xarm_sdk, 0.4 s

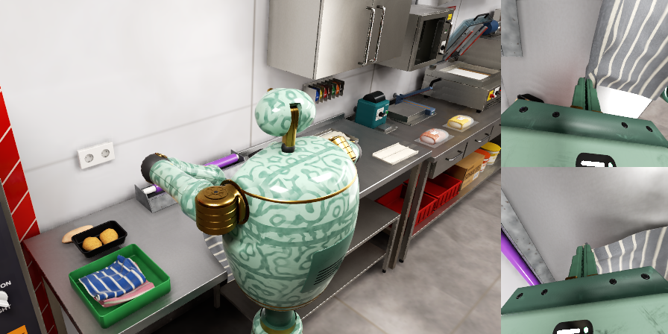R 449 -345 143, 32 1 -95, -95 -1 -32, 1. L 451 -20 146, 32 0 -95, -95 -1 -32, 2. Base. Camera -669 768 1105, 64 -59 -48, -67 -75 3
right.set_servo_cartesian([449.1, -344.7, 143.2, -161.1, 0.2, -89.6])
right.set_gripper_position(11)
left.set_servo_cartesian([451.2, -19.9, 145.9, -161.3, -0.3, -89.5])
left.set_gripper_position(13)
base.move(0.0, 0.0, 0.0)

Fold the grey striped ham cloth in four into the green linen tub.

right.set_servo_cartesian([477.5, -344.6, 140.8, -158.5, 0.2, -89.5])
right.set_gripper_position(0)
left.set_servo_cartesian([479.7, -19.5, 143.7, -159.0, -0.5, -89.5])
left.set_gripper_position(0)
